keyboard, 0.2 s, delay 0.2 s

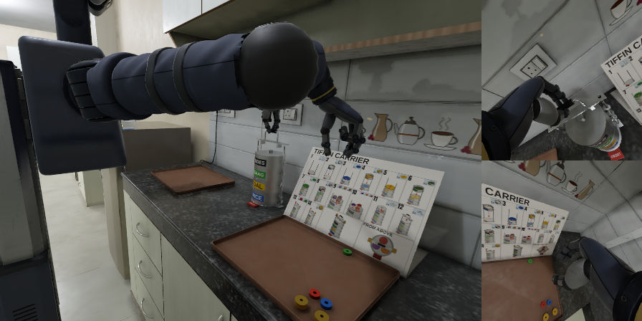R 250 109 601, 0 100 0, 100 0 1, 34, tips 15 22 125, 24 71 125, 6 71 125, -10 40 66, -22 39 59. L 133 104 1011, 16 98 9, -79 18 -58, 9, tips 15 -35 124, 23 -59 125, 5 -58 125, -10 -43 56, -22 -42 51. Base. Camera 426, 1 23 97, 100 -4 0

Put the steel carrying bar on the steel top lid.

L> a1 f5 x9
